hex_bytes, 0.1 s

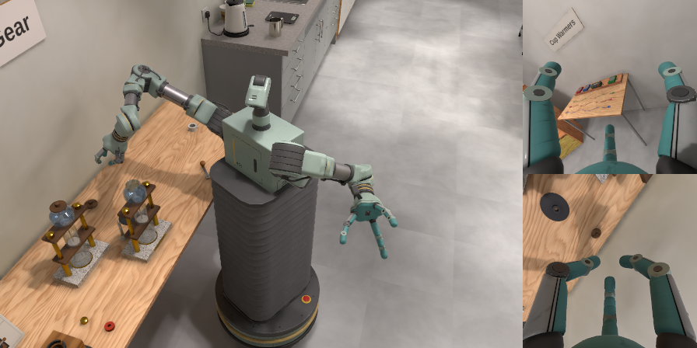R -631 1136 1388, -57 81 10, -80 -58 16, 33, tips 0 -25 146, 22 12 147, -21 12 147. L 292 954 809, 0 7 -100, -100 0 0, 142, tips 0 82 147, 71 -41 147, -71 -41 147. Base. Camera 1500, -1 66 75, 100 1 0

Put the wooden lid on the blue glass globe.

800800800800800800C318008008008008008008008008008008008008008008000008008008008008008008008008007E3769875
